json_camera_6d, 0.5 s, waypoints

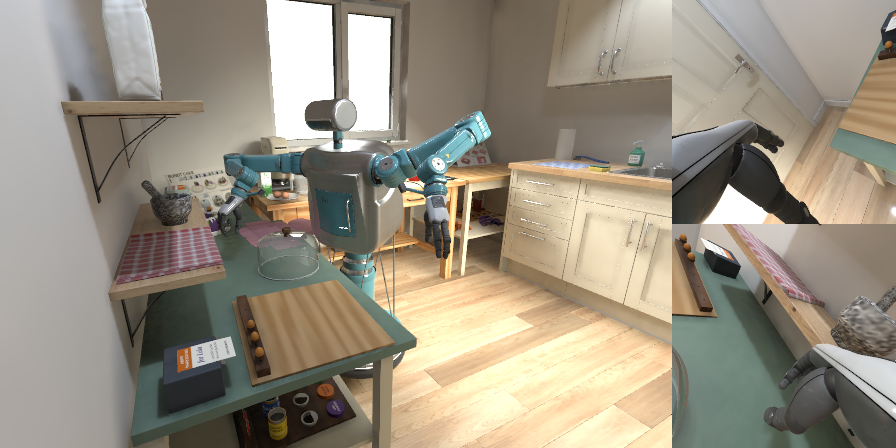R -400 30 1307, 2 96 29, -66 23 -71, 18, tips 15 24 125, 16 70 125, 6 43 74. L 272 60 948, 3 95 30, -4 -30 95, 96, tips 15 12 123, 21 -106 124, 4 -106 125. Base. Camera 556, -2 -95 -30
{"right": {"position": [-0.400, 0.030, 1.307], "rotation": [0.748, 0.177, -0.640, -0.663, 0.229, -0.712], "gripper": 0.018, "thumb": [0.015, 0.024, 0.125], "index": [0.016, 0.070, 0.125], "middle": [0.006, 0.043, 0.074]}, "left": {"position": [0.272, 0.060, 0.948], "rotation": [-0.999, 0.040, -0.033, -0.043, -0.297, 0.954], "gripper": 0.096, "thumb": [0.015, 0.012, 0.123], "index": [0.021, -0.106, 0.124], "middle": [0.004, -0.106, 0.125]}, "base": [0.000, 0.000, 0.000]}

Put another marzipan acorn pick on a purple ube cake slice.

{"right": {"position": [-0.381, 0.077, 1.282], "rotation": [0.759, 0.170, -0.629, -0.651, 0.232, -0.723], "gripper": 0.018, "thumb": [0.015, 0.024, 0.125], "index": [0.015, 0.070, 0.125], "middle": [0.007, 0.043, 0.073]}, "left": {"position": [0.272, 0.060, 0.948], "rotation": [-0.999, 0.038, -0.034, -0.043, -0.297, 0.954], "gripper": 0.096, "thumb": [0.015, 0.012, 0.123], "index": [0.021, -0.106, 0.124], "middle": [0.004, -0.106, 0.125]}, "base": [0.000, 0.000, 0.000]}
